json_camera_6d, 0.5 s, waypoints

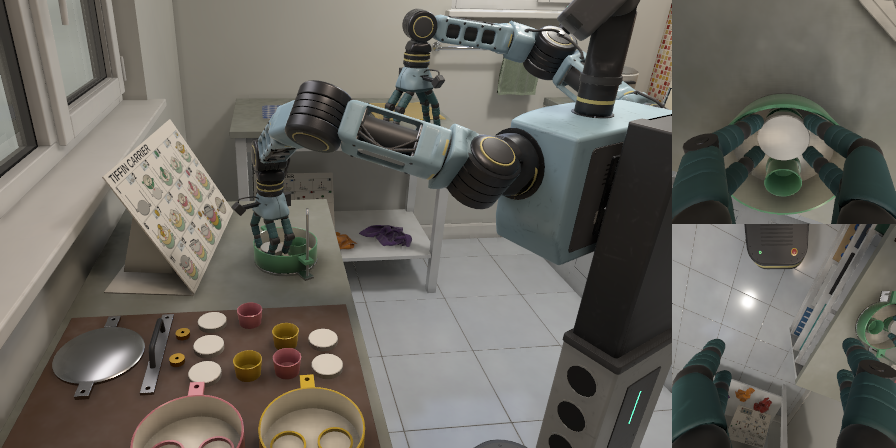R 180 -240 1262, -2 90 44, -84 22 -49, 112, tips 19 -66 131, 19 66 131, -19 66 131, -19 -66 131. L -148 50 1225, -3 90 44, -57 -37 73, 38, tips 20 27 130, 19 -28 131, -19 -28 130, -19 28 131. Base. Camera 636, 2 -90 -44
{"right": {"position": [0.180, -0.240, 1.262], "rotation": [0.535, 0.381, -0.754, -0.845, 0.219, -0.488], "gripper": 0.112, "thumb": [0.019, -0.066, 0.131], "index": [0.019, 0.066, 0.131], "middle": [-0.019, 0.066, 0.131], "ring": [-0.019, -0.066, 0.131]}, "left": {"position": [-0.148, 0.050, 1.225], "rotation": [-0.820, 0.234, -0.523, -0.572, -0.374, 0.730], "gripper": 0.038, "thumb": [0.020, 0.027, 0.130], "index": [0.019, -0.028, 0.131], "middle": [-0.019, -0.028, 0.130], "ring": [-0.019, 0.028, 0.131]}, "base": [0.000, 0.000, 0.000]}

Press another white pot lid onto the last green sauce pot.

{"right": {"position": [0.180, -0.240, 1.261], "rotation": [0.534, 0.382, -0.754, -0.845, 0.217, -0.488], "gripper": 0.112, "thumb": [0.019, -0.066, 0.131], "index": [0.019, 0.066, 0.131], "middle": [-0.019, 0.066, 0.131], "ring": [-0.019, -0.066, 0.131]}, "left": {"position": [-0.145, -0.050, 1.174], "rotation": [-0.820, 0.233, -0.523, -0.572, -0.377, 0.729], "gripper": 0.053, "thumb": [0.018, 0.034, 0.131], "index": [0.019, -0.035, 0.131], "middle": [-0.019, -0.034, 0.131], "ring": [-0.019, 0.035, 0.131]}, "base": [0.000, 0.000, 0.000]}
